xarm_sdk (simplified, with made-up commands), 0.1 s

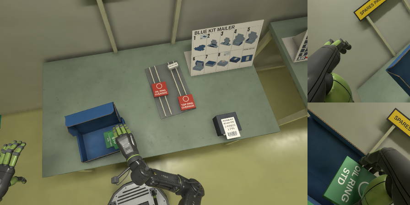R 467 -115 1030, 55 11 -83, 82 14 56, 86, tips 15 -6 124, 21 97 127, 4 93 126, -12 93 122, -28 94 108. L 462 240 1167, 51 -30 -80, -70 40 -59, 96, tips 15 36 106, 21 -130 107, 4 -131 108, -12 -131 104, -30 -124 84. Base. Camera 272 -219 1945, 32 -10 -94, -31 -95 0
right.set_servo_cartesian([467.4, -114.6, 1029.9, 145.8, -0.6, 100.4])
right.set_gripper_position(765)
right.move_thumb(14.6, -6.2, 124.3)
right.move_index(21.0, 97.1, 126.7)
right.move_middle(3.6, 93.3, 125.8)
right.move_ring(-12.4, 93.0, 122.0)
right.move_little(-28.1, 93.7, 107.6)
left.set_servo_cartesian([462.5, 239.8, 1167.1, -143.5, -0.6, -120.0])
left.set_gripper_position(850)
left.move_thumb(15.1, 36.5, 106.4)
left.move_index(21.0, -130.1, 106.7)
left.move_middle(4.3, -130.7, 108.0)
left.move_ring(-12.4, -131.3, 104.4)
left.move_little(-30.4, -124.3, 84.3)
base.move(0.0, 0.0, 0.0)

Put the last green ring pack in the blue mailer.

right.set_servo_cartesian([470.4, -71.3, 997.9, 147.2, -0.1, 93.9])
right.set_gripper_position(631)
right.move_thumb(12.8, 7.6, 126.3)
right.move_index(20.3, 96.2, 127.1)
right.move_middle(4.2, 84.2, 125.4)
right.move_ring(-12.2, 89.6, 122.1)
right.move_little(-28.1, 94.0, 107.5)
left.set_servo_cartesian([462.3, 240.0, 1167.0, -143.5, -0.7, -120.0])
left.move_thumb(14.6, 36.6, 105.4)
left.move_index(20.9, -130.1, 106.6)
left.move_middle(4.3, -130.5, 107.6)
left.move_ring(-12.3, -131.2, 104.4)
left.move_little(-30.7, -125.9, 83.3)
base.move(-0.1, 0.0, 0.0)
